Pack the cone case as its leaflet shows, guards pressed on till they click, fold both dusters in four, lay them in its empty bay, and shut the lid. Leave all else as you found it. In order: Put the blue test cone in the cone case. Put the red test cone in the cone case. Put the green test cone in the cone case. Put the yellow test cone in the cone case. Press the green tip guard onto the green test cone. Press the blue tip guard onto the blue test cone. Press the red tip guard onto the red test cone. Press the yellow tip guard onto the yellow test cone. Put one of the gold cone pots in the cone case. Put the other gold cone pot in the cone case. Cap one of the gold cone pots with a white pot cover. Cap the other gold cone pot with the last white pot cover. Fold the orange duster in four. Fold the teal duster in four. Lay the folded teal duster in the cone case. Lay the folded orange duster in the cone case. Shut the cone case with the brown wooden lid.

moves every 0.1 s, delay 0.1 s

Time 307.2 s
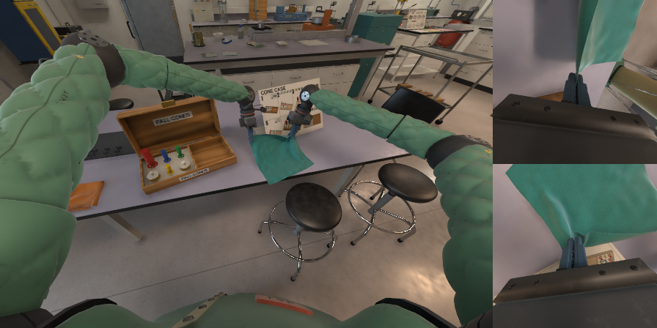C546 R561633429480598493405479478002e649578332 L508632417514594470522467408002e410527358 E500546

R497496509502500500500 L497497509502500500500
hold
hold
hold
hold
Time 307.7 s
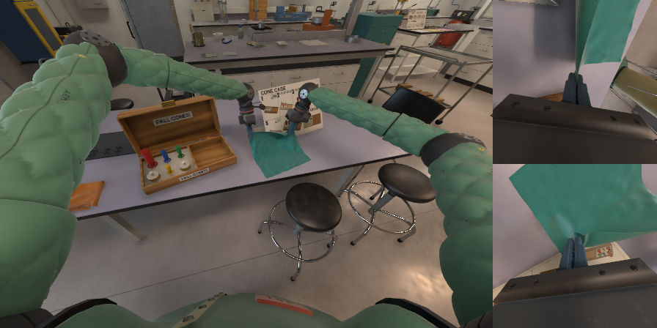C546 R560632432480598494405479478002e647578333 L507632420514595472522469407002e410527359 E500546

hold
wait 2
R500494496500498500500 L500497495503498501500
R501491493500497500500 L501495490507497502500
R503490489500496500500 L503492484511495503500
R504491486500496500500 L503491482513494504500
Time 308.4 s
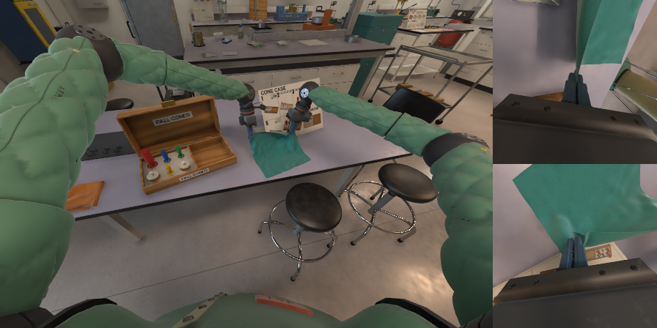C546 R561630430480598493406479475002e649577332 L508631416513597480526478406002e409521357 E500546

R506493484499496500500e503498498 L504492481514494504500e505479496
R508495484499496499500 L505493481514494505500e504486497
R508500484499496499500 L506495480514494505500e505492499
R508504484500497500500 L507496480514495505500e507495500
R509507483500497500500 L508498479514495505500e510498502
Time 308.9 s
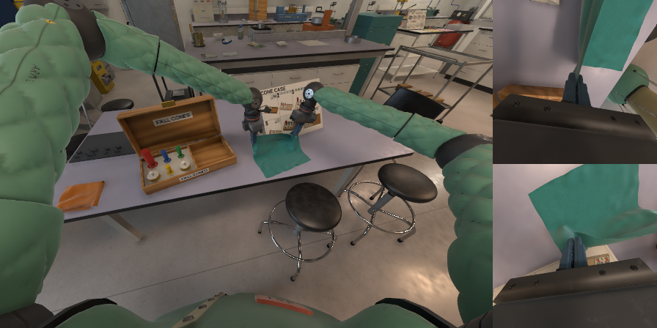C546 R565630422481598491407479468002e654576328 L511628407505600506537504407002e410510354 E500546

R509507484 L509499478514495506500e515499503
R508509484500498500500 L510500477515496506500e523495503
R508510484500498500500 L511503478515497507500e526500505
R507511485 L511506478514497507500e526508508
R507512487500499500500 L510509479513497506500e529509508
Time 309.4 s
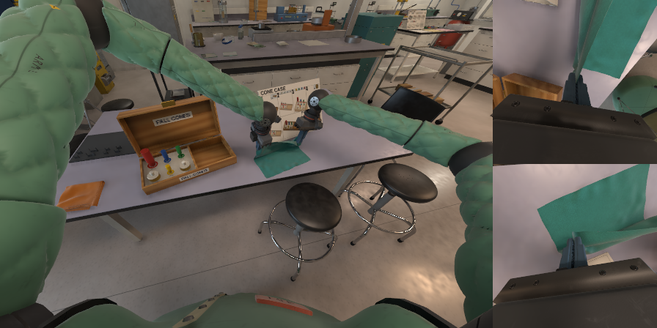C546 R569635415481598491409479465002e660577322 L517630396493595531541531414002e418506355 E500546

R505513488 L509511479513498506500
R505513487500499500500 L509513478514498506500
R506513488500499500500 L509513480513499506500
R506514489 L508516481512499506500
R504515490500499499500 L508518483511499506500e535524509
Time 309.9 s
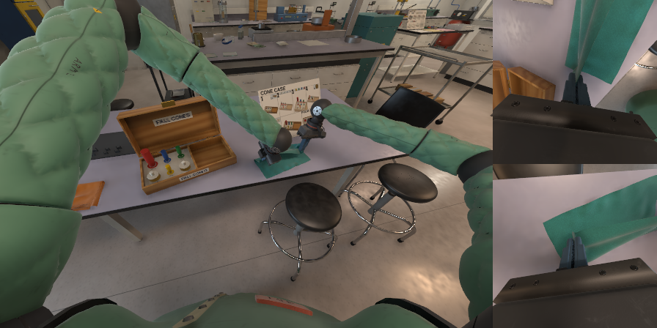C546 R573643409481598490409479464002e663580317 L522637387482584551539554425002e436507357 E500546

R503516491 L507520484511499506500e528535511
R503515493 L505522486510500506500e527535510
R503513494 L504522488509500505500e529530507
R502510494 L504519491507500503500e518533507
R502510495 L503516493506500502500e504537508
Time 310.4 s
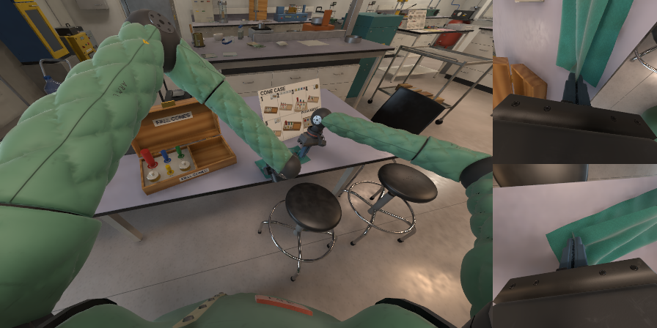C546 R574651406482598490409479463002e664583314 L525649380474573564534568435002e449521361 E500546

R500505497 L500509496e498529506
Le502514502
hold
hold
hold
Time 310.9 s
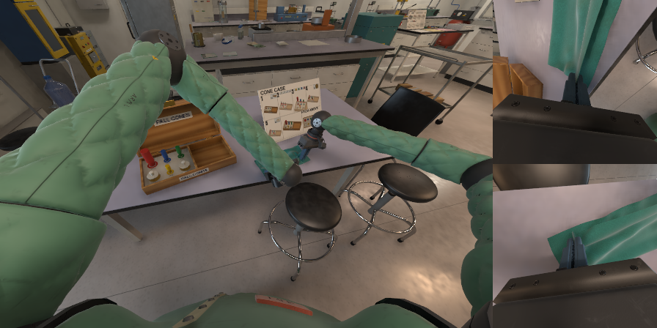C546 R575653405482598490409480463002e665583314 L526651380474571566533571437002e449527363 E500546

hold
R504497502500500500522 L497495502500500500518
R509495505500500500540 L496492505500500500538
R512494506500500500540 L495490507
R511493505501500500533 L496490505
R508488504 L500489497
